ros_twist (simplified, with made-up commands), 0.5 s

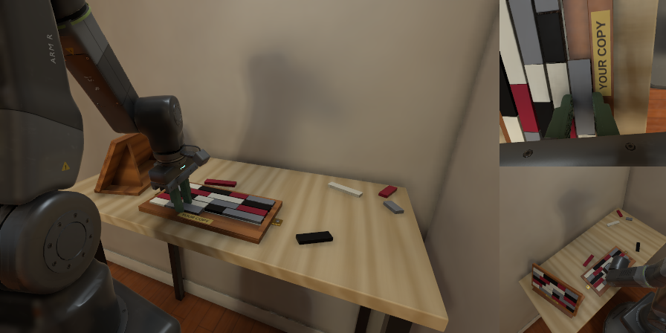R 361 50 31, 16 2 -99, -98 -12 -16, 23. Base. Camera -20 -364 342, 80 47 -37, 51 -86 0

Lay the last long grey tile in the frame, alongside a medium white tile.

twist: {linear: {x: -0.003, y: 0.004, z: 0.000}, angular: {x: 0.00, y: 0.00, z: 0.00}}
gripper: {position: 0.035}
cmd_vel: {linear: {x: 0.000, y: 0.000}, angular: {z: 0.000}}
